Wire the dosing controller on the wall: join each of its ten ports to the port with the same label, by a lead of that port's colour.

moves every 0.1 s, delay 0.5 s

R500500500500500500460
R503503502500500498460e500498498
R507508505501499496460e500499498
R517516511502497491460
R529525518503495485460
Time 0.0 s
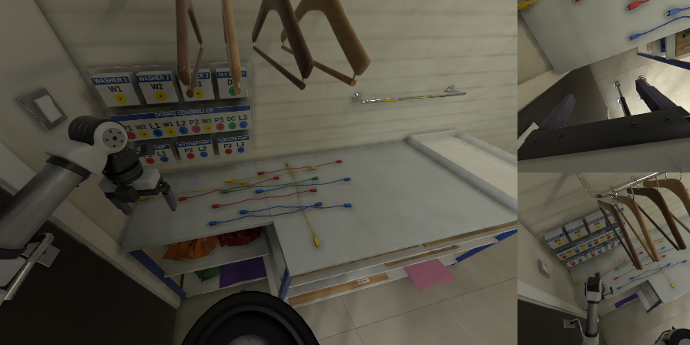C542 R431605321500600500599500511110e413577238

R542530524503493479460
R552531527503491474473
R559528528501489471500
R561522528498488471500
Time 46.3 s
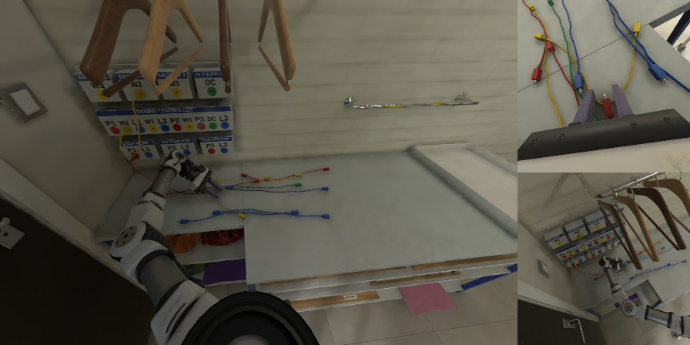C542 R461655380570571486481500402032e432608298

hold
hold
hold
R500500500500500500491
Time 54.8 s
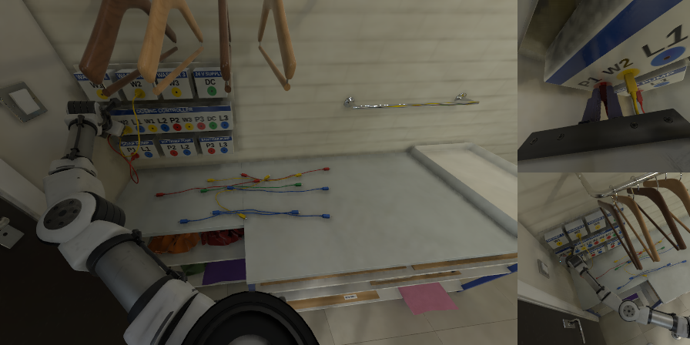C542 R356592409457561566586550510012e426574293

hold
hold
R502498496
R505495491
R506494479
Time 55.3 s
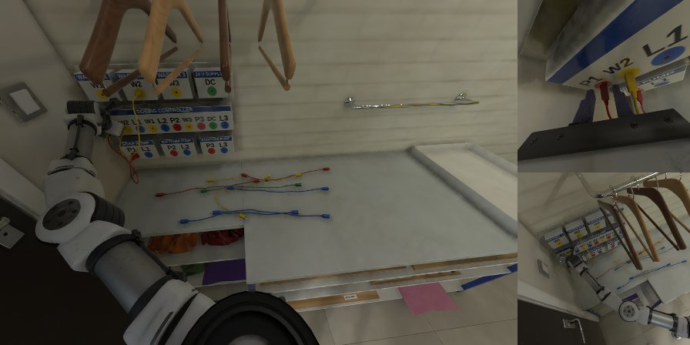C542 R356592409457561566586550510032e426574293

R508495467
R508499452500498498500e477500441
R508502441500494497500
R507506435500486495500
R506509436501478493500e492496445
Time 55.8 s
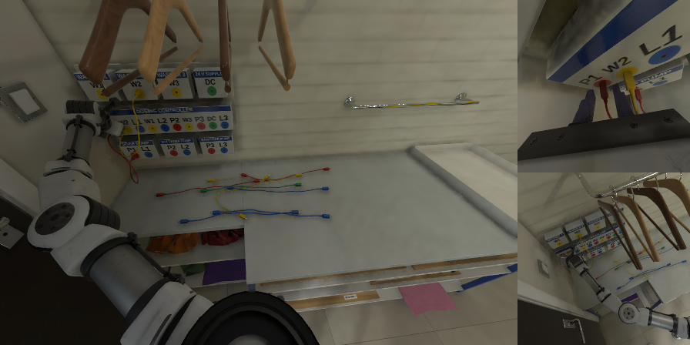C542 R357591407457561566586550510032e424574289

R508514440502473491500
R511518445503470491500
R517526454505469491500
R523534464506469491500e499508488
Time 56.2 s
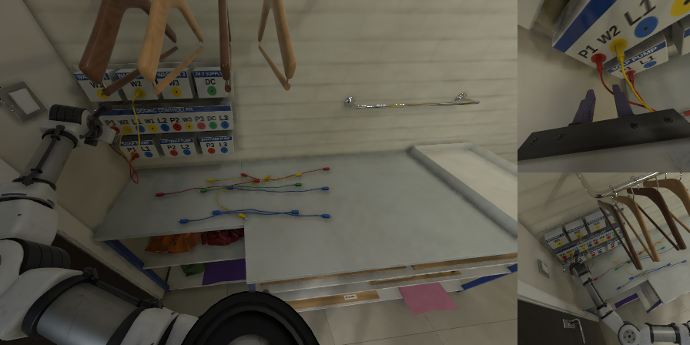C542 R361590389455561565586549513032e415574267

R528541478506469492500
R531543491506469493500
R532545502507468494500
R532544508508468495500
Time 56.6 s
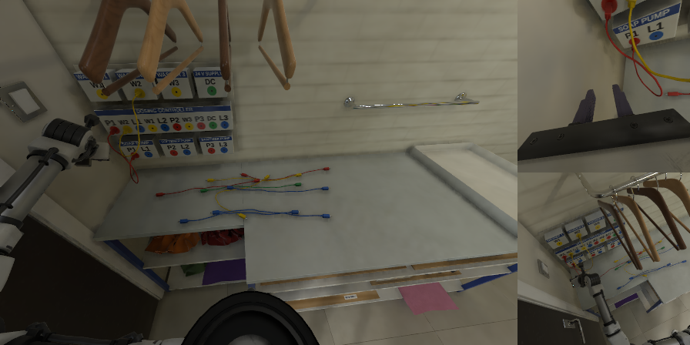C542 R364594364441565548580539545032e413574247

R531542514509469497500e507526550
R530542518509469498500e511524552
R528540524509469498500
R525539530509470499500
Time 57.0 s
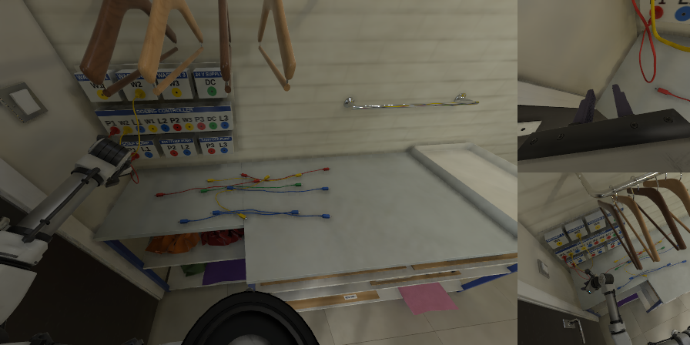C542 R375610353432568526556525579032e412580247

R518531538507476500500
R511523542505484501500
R504512535503492501500e524502542
R500505524501497500500e516496526
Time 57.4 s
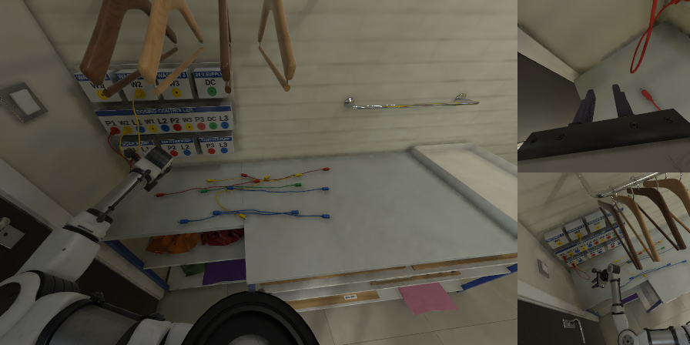C542 R388628358428570503516511598032e415591267

R498500513
hold
hold
hold
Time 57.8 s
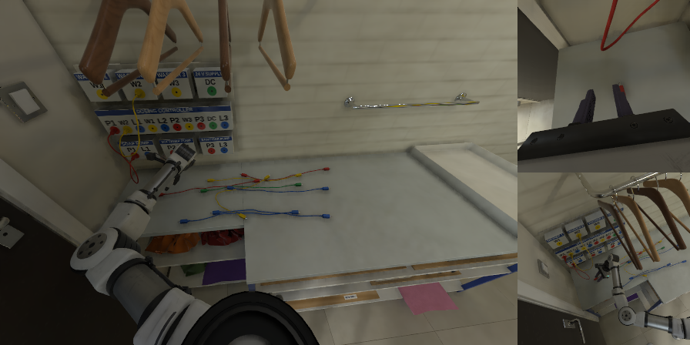C542 R395640371431571487483502599032e426600291

hold
R497505500501500500500
R494510499
R492516499
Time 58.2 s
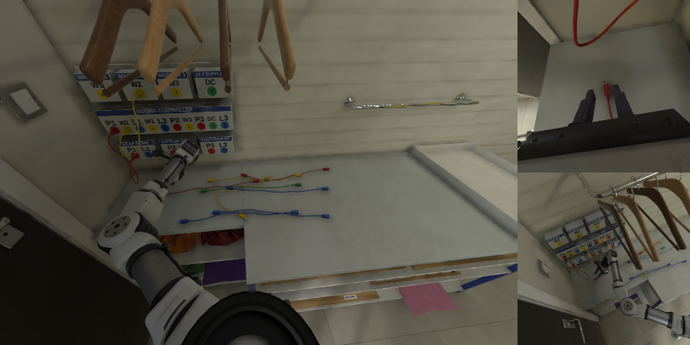C542 R396643380431571484478501598032e430599299

R491520499
R493521499
R496519499500501500500
R499513500
